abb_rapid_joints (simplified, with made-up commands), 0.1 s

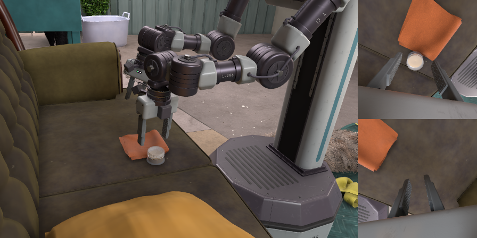R joints 14 2 2 90 -43 -86 -11, 531 -185 500, 29 1 -96, 75 -62 22, 31. L joints 28 -7 -3 64 -58 -89 -12, 530 52 481, 4 -11 -99, -97 -26 -1, 72. Torso joints 515. Camera 781 780 926, -37 -82 -44, -92 38 7
T_ROB_R: MoveAbsJ [13.6,2.4,2.4,90.3,-43.4,-85.6,-10.5], v10, fine, tool0;
T_ROB_R: g_MoveTo 31.3;
T_ROB_L: MoveAbsJ [27.9,-6.6,-2.8,64.0,-58.2,-88.5,-11.5], v10, fine, tool0;
T_ROB_L: g_MoveTo 72.4;
Set_torso [514.5];

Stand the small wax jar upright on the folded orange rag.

T_ROB_L: MoveAbsJ [29.6,-6.5,2.0,61.3,-66.5,-89.9,-19.5], v200, fine, tool0;
T_ROB_L: g_MoveTo 75.5;
